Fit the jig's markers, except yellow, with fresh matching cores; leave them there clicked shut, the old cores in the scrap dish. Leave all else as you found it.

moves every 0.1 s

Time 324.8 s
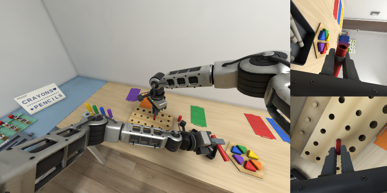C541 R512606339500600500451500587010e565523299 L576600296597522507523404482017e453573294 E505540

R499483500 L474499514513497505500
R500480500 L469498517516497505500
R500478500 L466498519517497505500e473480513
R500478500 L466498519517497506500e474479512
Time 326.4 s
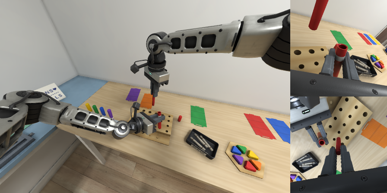C541 R507569337500600500451500587010e566505295 L518596328582523552556474422017e410549298 E505540

R484488492 L466496519517497505500
R483489491 L467496518516497505500e479496488
R483492491 L472497515514497505500e484495491
R485496493 L478497512511498504500e488498492
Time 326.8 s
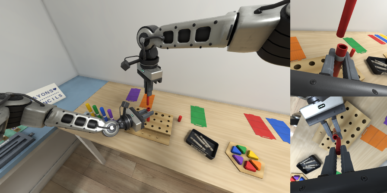C541 R500565334500600500451500587010e561502295 L505594335579517560561497421017e401548293 E505540

R491502496 L488499507506499502500e493500495
R497506499 L496500502e499500499
hold
hold
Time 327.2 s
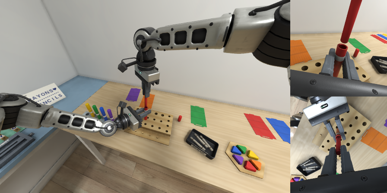C541 R499566333500600500451500587010e559502295 L503594336578516561561500421017e399547292 E505540

R500500500
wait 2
R500501500
R500502500
R500502500
R501504499
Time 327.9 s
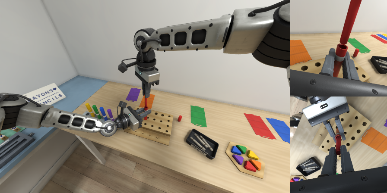C541 R499567333500600500451500587010e559503295 L503594336578516560561500421017e399547292 E505540

R501511499
R500519500500500501500
R500527501
R500532501e498512504
